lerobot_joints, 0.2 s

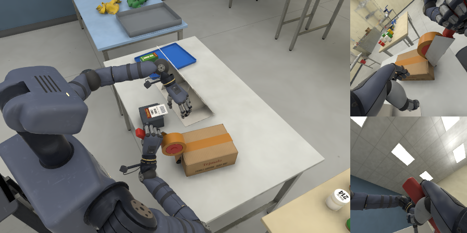R joints 30 18 -87 101 -114 -67 159, 392 114 276, 56 80 23, 20 -40 89, 0, tips -4 18 122, 20 36 76, 5 31 75, -7 22 71, -18 23 77. L joints 72 35 -71 77 103 -72 -55, 577 115 193, 0 0 -100, 0 100 0, 72, tips 15 -3 124, 21 -90 126, 4 -90 125, -13 -91 122, -27 -91 109. Torso joints 709. Base. Camera 28 -435 1024, 46 48 -75, 70 -72 -3
{"right_j1.pos": 30.1, "right_j2.pos": 18.5, "right_j3.pos": -86.9, "right_j4.pos": 101.3, "right_j5.pos": -114.4, "right_j6.pos": -66.8, "right_j7.pos": 159.3, "right_grip.pos": 0, "right_thumb_x.pos": -3.5, "right_thumb_y.pos": 18.4, "right_thumb_z.pos": 121.8, "right_index_x.pos": 19.9, "right_index_y.pos": 35.9, "right_index_z.pos": 76.1, "right_middle_x.pos": 5.1, "right_middle_y.pos": 30.8, "right_middle_z.pos": 74.5, "right_ring_x.pos": -7.5, "right_ring_y.pos": 21.9, "right_ring_z.pos": 71.5, "right_little_x.pos": -17.8, "right_little_y.pos": 23.5, "right_little_z.pos": 77.0, "left_j1.pos": 71.8, "left_j2.pos": 34.9, "left_j3.pos": -70.8, "left_j4.pos": 76.9, "left_j5.pos": 103.2, "left_j6.pos": -71.8, "left_j7.pos": -55.1, "left_grip.pos": 75, "left_thumb_x.pos": 15.3, "left_thumb_y.pos": -3.5, "left_thumb_z.pos": 124.1, "left_index_x.pos": 20.6, "left_index_y.pos": -90.1, "left_index_z.pos": 125.7, "left_middle_x.pos": 4.1, "left_middle_y.pos": -90.1, "left_middle_z.pos": 125.3, "left_ring_x.pos": -12.6, "left_ring_y.pos": -91.1, "left_ring_z.pos": 121.6, "left_little_x.pos": -26.9, "left_little_y.pos": -91.1, "left_little_z.pos": 108.5, "t1.pos": 709.1, "forward.pos": 0.0, "left.pos": 0.0, "turn_left.pos": 0.0}

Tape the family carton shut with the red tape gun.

{"right_j1.pos": 31.0, "right_j2.pos": 19.3, "right_j3.pos": -86.4, "right_j4.pos": 101.9, "right_j5.pos": -114.1, "right_j6.pos": -65.8, "right_j7.pos": 159.2, "right_grip.pos": 0, "right_thumb_x.pos": -8.2, "right_thumb_y.pos": 24.6, "right_thumb_z.pos": 120.4, "right_index_x.pos": 20.0, "right_index_y.pos": 34.8, "right_index_z.pos": 71.5, "right_middle_x.pos": 5.1, "right_middle_y.pos": 31.0, "right_middle_z.pos": 71.7, "right_ring_x.pos": -7.8, "right_ring_y.pos": 22.1, "right_ring_z.pos": 68.3, "right_little_x.pos": -15.2, "right_little_y.pos": 24.2, "right_little_z.pos": 76.9, "left_j1.pos": 71.8, "left_j2.pos": 34.9, "left_j3.pos": -70.8, "left_j4.pos": 76.9, "left_j5.pos": 103.2, "left_j6.pos": -71.8, "left_j7.pos": -55.1, "left_grip.pos": 74, "left_thumb_x.pos": 14.6, "left_thumb_y.pos": -3.1, "left_thumb_z.pos": 123.9, "left_index_x.pos": 20.6, "left_index_y.pos": -90.2, "left_index_z.pos": 125.7, "left_middle_x.pos": 4.1, "left_middle_y.pos": -90.3, "left_middle_z.pos": 125.3, "left_ring_x.pos": -12.6, "left_ring_y.pos": -90.4, "left_ring_z.pos": 121.8, "left_little_x.pos": -27.2, "left_little_y.pos": -92.7, "left_little_z.pos": 107.6, "t1.pos": 709.2, "forward.pos": 0.0, "left.pos": 0.0, "turn_left.pos": 0.0}
